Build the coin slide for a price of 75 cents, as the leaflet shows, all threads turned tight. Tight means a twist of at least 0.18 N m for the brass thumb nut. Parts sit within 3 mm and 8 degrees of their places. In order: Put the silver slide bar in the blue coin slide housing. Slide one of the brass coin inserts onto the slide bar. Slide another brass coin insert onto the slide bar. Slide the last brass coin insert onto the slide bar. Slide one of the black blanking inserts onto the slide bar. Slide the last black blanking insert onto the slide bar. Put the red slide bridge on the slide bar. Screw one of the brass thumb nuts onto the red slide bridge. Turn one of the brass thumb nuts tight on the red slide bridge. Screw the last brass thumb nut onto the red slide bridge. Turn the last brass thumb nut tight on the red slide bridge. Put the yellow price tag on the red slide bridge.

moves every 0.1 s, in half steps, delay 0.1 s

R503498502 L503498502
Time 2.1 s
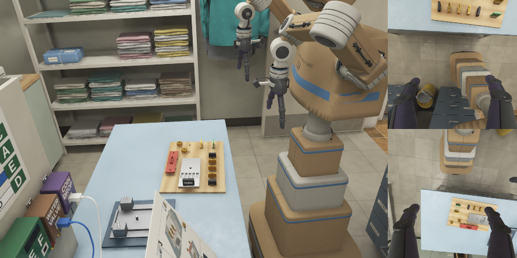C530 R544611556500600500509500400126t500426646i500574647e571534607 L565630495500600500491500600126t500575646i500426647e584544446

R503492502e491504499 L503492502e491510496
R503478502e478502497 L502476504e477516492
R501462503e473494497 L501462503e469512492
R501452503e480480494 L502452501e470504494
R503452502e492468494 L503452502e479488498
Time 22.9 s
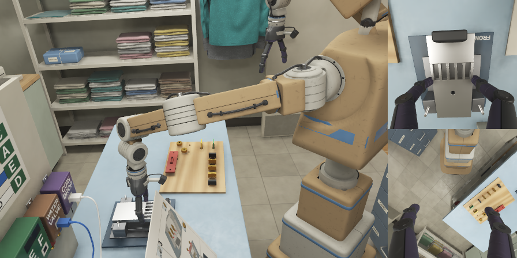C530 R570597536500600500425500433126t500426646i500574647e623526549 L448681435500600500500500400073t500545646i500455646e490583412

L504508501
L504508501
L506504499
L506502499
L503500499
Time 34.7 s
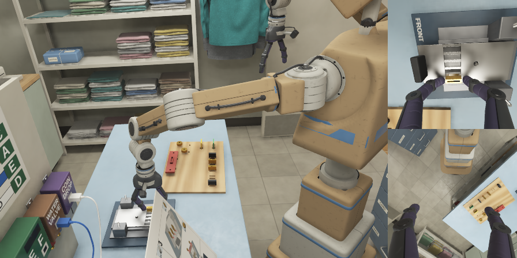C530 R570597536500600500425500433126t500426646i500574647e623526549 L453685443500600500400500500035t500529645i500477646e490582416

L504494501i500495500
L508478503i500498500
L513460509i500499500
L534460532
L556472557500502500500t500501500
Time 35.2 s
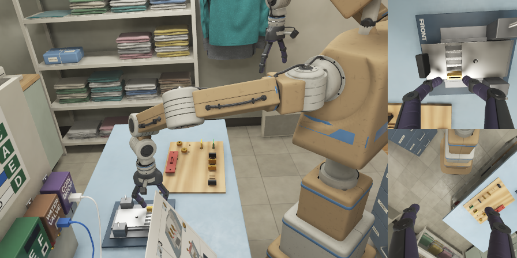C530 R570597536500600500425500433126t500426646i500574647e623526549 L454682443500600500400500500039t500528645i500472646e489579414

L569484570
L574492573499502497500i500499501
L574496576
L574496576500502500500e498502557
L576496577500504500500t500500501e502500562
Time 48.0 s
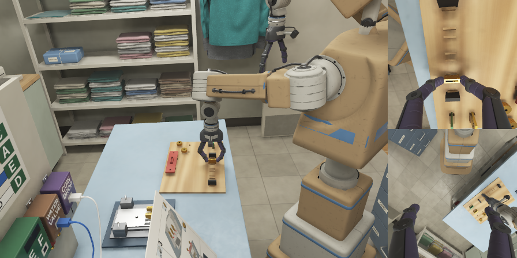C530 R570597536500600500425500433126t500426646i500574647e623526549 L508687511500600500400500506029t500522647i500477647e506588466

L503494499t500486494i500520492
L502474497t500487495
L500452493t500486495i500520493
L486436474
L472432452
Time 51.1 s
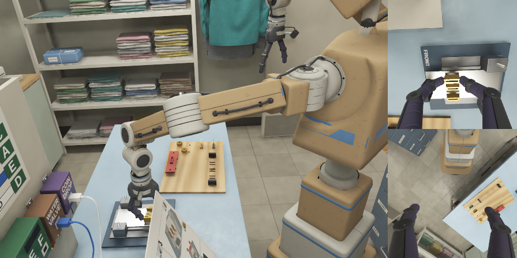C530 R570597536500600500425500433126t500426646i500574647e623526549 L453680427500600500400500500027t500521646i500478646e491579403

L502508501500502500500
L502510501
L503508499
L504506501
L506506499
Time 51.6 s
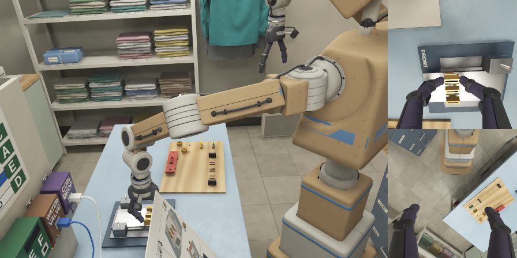C530 R570597536500600500425500433126t500426646i500574647e623526549 L452683428500600500400500501027t500521646i500478646e491580405

L504506498
L503504499
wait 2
Lt500493498i500510497
Lt500499500i500501500
Lt500502500i500498500
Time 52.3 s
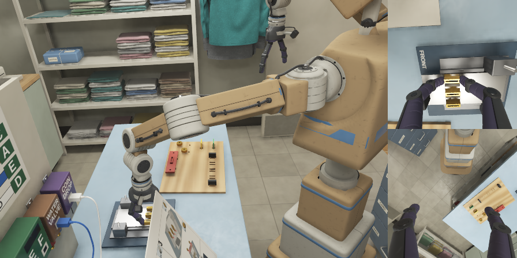C530 R570597536500600500425500433126t500426646i500574647e623526549 L453685427500600500400500501027t500521646i500478646e491581405

Lt500504500i500496500
Lt500507500i500494500
Lt500507500i500494500
Lt500507500i500494500
Lt500505500i500495500
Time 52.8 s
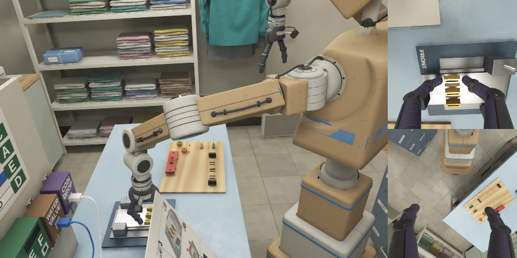C530 R570597536500600500425500433126t500426646i500574647e623526549 L453685428500600500400500501039t500528646i500473646e491581405

L503486499t500504500i500496501
L504466501t500499500i500502500
L517446511t500491499i500512498
L536436529500502500500t500483496i500524493
L555444547t500497500i500505500
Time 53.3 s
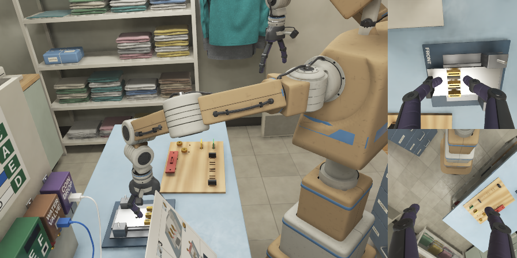C530 R570597536500600500425500433126t500426646i500574647e623526549 L454679429500600500400500501041t500529646i500472646e492578402

L570464564500502500500t500506501i500492502
L578482571
L579492572498502499500t500505501
L584498575
L584498573501502498500
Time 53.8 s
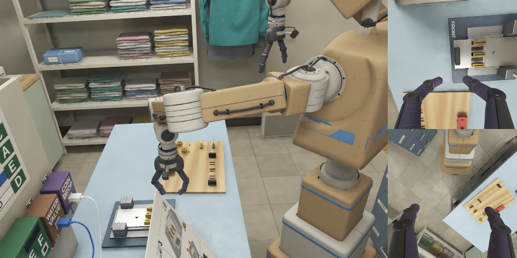C530 R570598536500600500425500433126t500426646i500574647e623526549 L474671447499600499400499503040t500529646i500472646e491575403

L582498572501504498500
L583498574
L581500573
L581504573501502498500e498506585
L577516565
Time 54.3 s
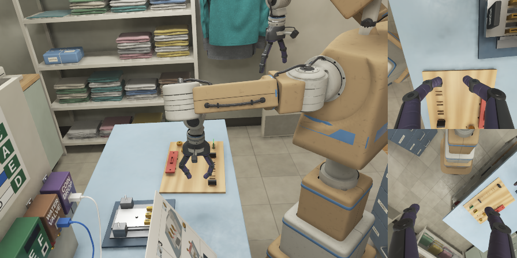C530 R570597536500600500425500433126t500426646i500574647e623526549 L495672467499600500400499505041t500529646i500472646e489577419

L561534553501502498500
L540542534
L519538515
L505522503
hold
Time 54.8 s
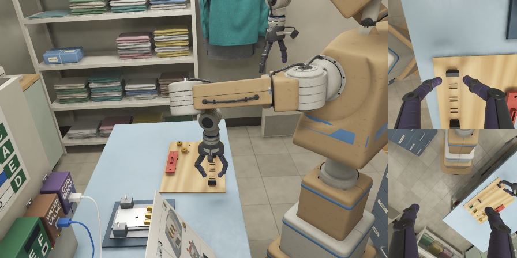C530 R570598536500600500425500433126t500426646i500574647e623526549 L506681477500600499400500506041t500529646i500472646e491583435

L501498498
hold
hold
hold
L503504499
L503512499
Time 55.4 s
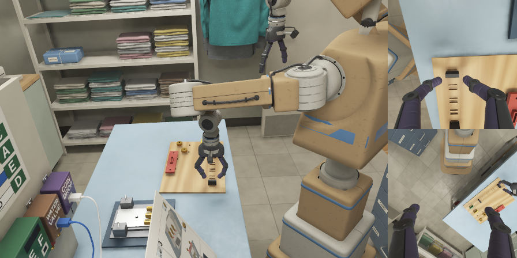C530 R570597536500600500425500433126t500426646i500574647e623526549 L506682477500600500400500506041t500529646i500472646e491584435

L503514499
L503514499
L503514499
L503514499500502500500
hold
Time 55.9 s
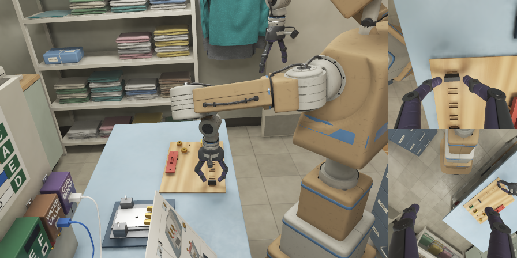C530 R570597536500600500425500433126t500426646i500574647e623526549 L506686477500600500400500506041t500529646i500472646e491586435

hold
hold
Lt500496500i500504500
hold
Lt500496500i500504500
L503498499t500496500i500504500
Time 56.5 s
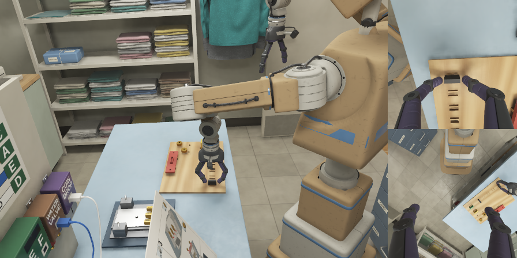C530 R570597536500600500425500433126t500426646i500574647e623526549 L506687477500600500400500507036t500526646i500474646e492587436

Lt500496500i500504500
Lt500496500i500504500
Lt500499500i500502500
Lt500494498i500510497
Lt500489496i500517494
Lt500487495i500519493
L503484499t500487495i500519493
L501464498t500487496
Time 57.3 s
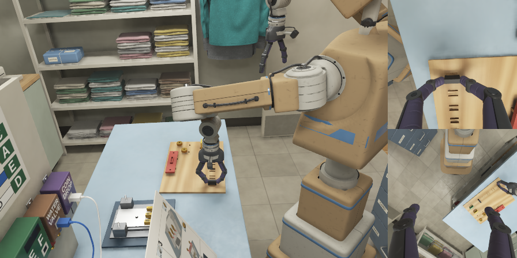C530 R570597536500600500425500433126t500426646i500574647e623526549 L506688477500600500400500507027t500522645i500478646e492587435

L486448488499498502500
L463440468
L440448453500498500500
L425470443e494472433
L418488438500498500500
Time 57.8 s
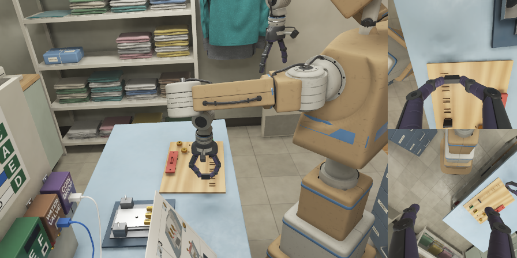C530 R570597536500600500425500433126t500426646i500574647e623526549 L500676473499600500400499506027t500521646i500478646e489580426

L417494437500496500500
L415496436
L415496436499498502500
L415496436499498502500
L415496436499496502500
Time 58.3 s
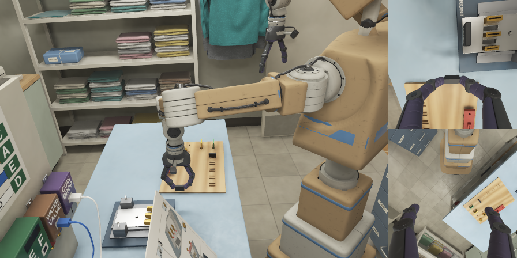C530 R570597536500600500425500433126t500426646i500574647e623526549 L474674454500600500400500503027t500521646i500478646e490577410

L422502441
L427512444e497506515
L447520460
L474526481
L497522493
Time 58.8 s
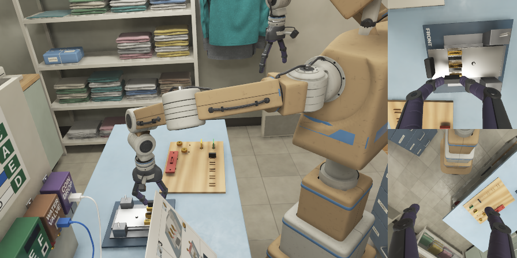C530 R570597536500600500425500433126t500426646i500574647e623526549 L454677440501600500400501501027t500521646i500478646e490578410

hold
L504498501499498502500
hold
hold
hold
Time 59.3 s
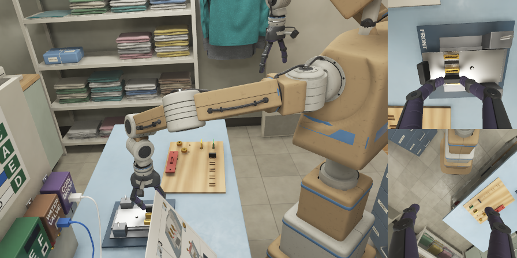C530 R570597536500600500425500433126t500426646i500574647e623526549 L453681439500600500400500501027t500521646i500478646e490580411

L503500499502500501500
L504504498
L504506498
L503508499
L503506499
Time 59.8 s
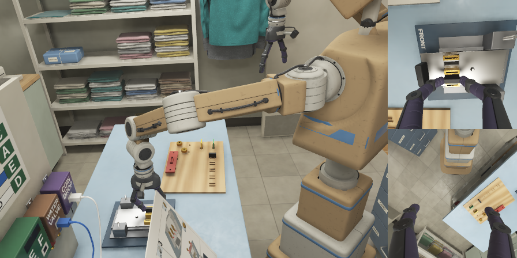C530 R570597536500600500425500433126t500426646i500574647e623526549 L453682439500600500400500501027t500521646i500478646e490581411

L503506499
L504506501
L504504501
L503500499
hold
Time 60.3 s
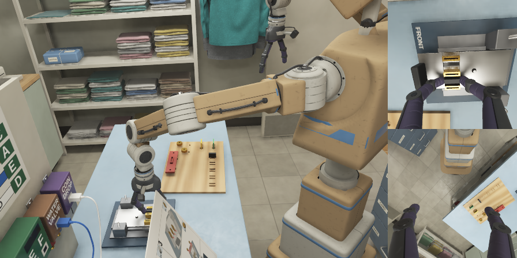C530 R570597536500600500425500433126t500426646i500574647e623526549 L453685439500600500400500501027t500521646i500478646e490582412

hold
Lt500491497i500515496
Lt500497499i500505499
Lt500501500i500499500
Lt500503500i500497500
Lt500505500i500495500
Lt500506500i500494500
Li500494500
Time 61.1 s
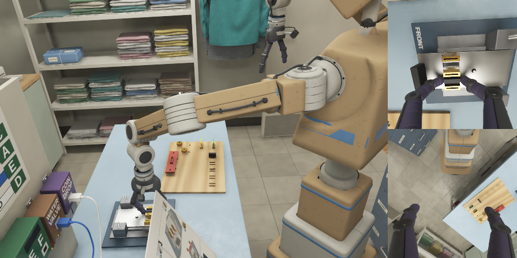C530 R570597536500600500425500433126t500426646i500574647e623526549 L453685439500600500400500501032t500524646i500476646e490583412

Li500495500
L506492499i500496500
L507474500
L508456506
L523446530500502500500i500499500
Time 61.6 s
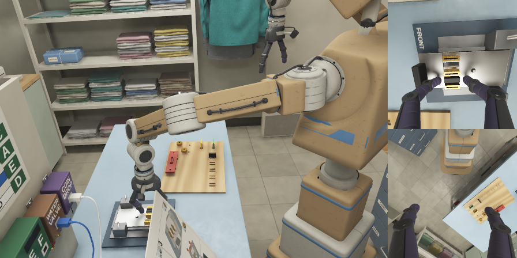C530 R570598536500600500425500433126t500426646i500574647e623526549 L453683439500600500400500501043t500529646i500470646e490581411

L542446557i500502500
L554464574
L560482583
L562492587501502498500e494496556
L564496591501504498500
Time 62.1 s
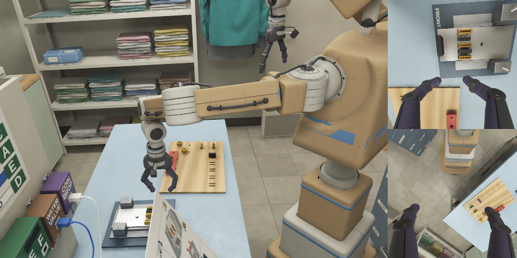C530 R570597536500600500425500433126t500426646i500574647e623526549 L462673452499600500400499502043t500529646i500470646e489577414

L563496590
L564498588
L564496588500502500500
L562496587
L564496591
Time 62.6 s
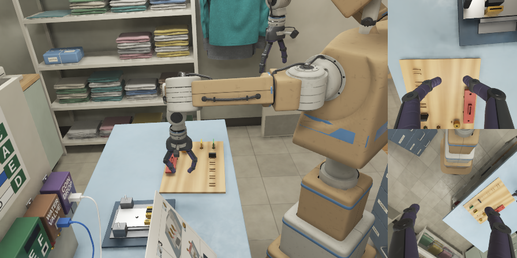C530 R570598536500600500425500433126t500426646i500574647e623526549 L480673479499600500400499504042t500529646i500471646e490578432

L564498588500502500500
L563496590
L563496590
L564498588501502498500e548504587
L562502587e557506588
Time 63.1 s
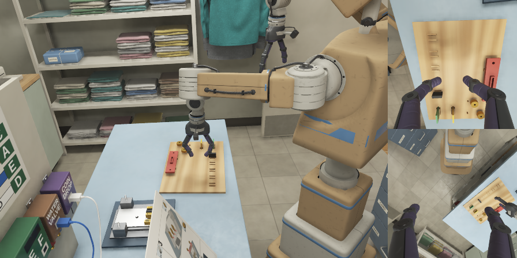C530 R570597536500600500425500433126t500426646i500574647e623526549 L496673503500600500400500505042t500529646i500471646e498580455

L556514578502502501500e562516577
L546528564
L529534539
L511530512
L503518499
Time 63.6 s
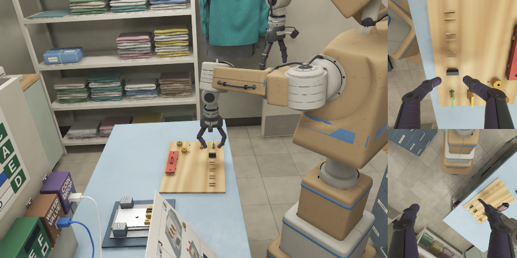C530 R570598537500600500425500433126t500426646i500574647e623526549 L509679522500600500400500506042t500529646i500471646e512584474

hold
hold
hold
hold
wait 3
L503498495
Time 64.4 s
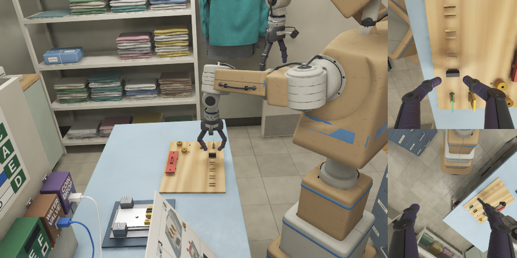C530 R570597536500600500425500433126t500426646i500574647e623526549 L509681522500600500400500506042t500529646i500471646e513586474

hold
L502496497
hold
L501498498
L502504497
L501512496
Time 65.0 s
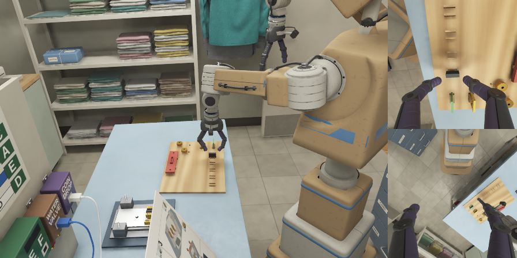C530 R570597536500600500425500433126t500426646i500574647e623526549 L509682522500600500400500506042t500529646i500471646e513586474

L501516496
L502514497
L504514498
L504514498
hold
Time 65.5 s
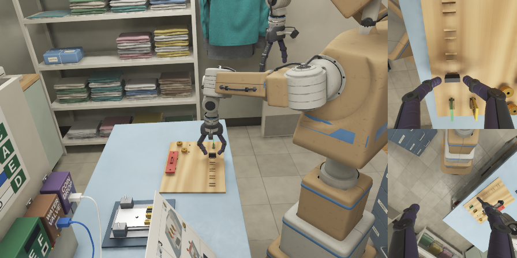C530 R570597536500600500425500433126t500426646i500574647e623526549 L509687522500600500400500506042t500529646i500471646e514589475

hold
hold
Lt500496500i500504500
hold
Lt500496500i500504500
Lt500496500i500504500
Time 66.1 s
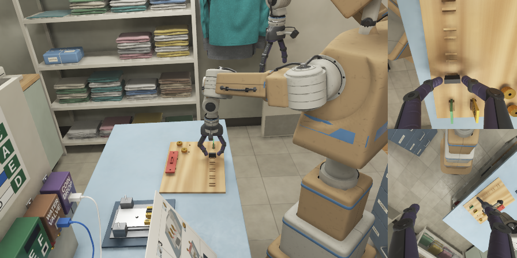C530 R570597536500600500425500433126t500426646i500574647e623526549 L509687522500600500400500506036t500526646i500474646e515590475

Lt500496500i500504500
Lt500496500i500504500
Lt500501500i500501500
Lt500496499i500506499
Lt500491497i500514496
Lt500486495i500519493
L502486497
